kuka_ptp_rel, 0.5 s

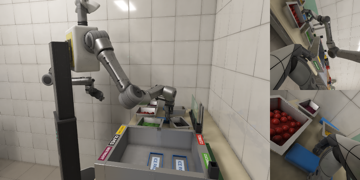R joints 8 40 -24 101 51 -61 -21, 538 -319 29, -6 -6 -100, 70 71 -9, 64, tips 12 11 134, 26 92 136, 7 91 135, -11 44 71. L joints -38 28 -33 138 87 -60 33, 100 -16 214, -55 -80 24, -68 59 43, 104, tips 9 10 133, 25 -112 135, 6 -113 135, -11 -113 131. Torso joints 905. Base. Camera -255 -1215 490, 49 84 -21, 86 -51 -1

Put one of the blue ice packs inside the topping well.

R: PTP_REL {A1 -0.04, A2 -0.42, A3 -0.36, A4 -1.05, A5 -0.16, A6 0.81, A7 -0.59}
R: GRIP(53.3)
R: SET_thumb({thumb_x -0.3, thumb_y -1.8, thumb_z 0.0})
R: SET_index({index_x 0.0, index_y -6.5, index_z 0.0})
R: SET_middle({middle_x -0.1, middle_y -6.8, middle_z 0.1})
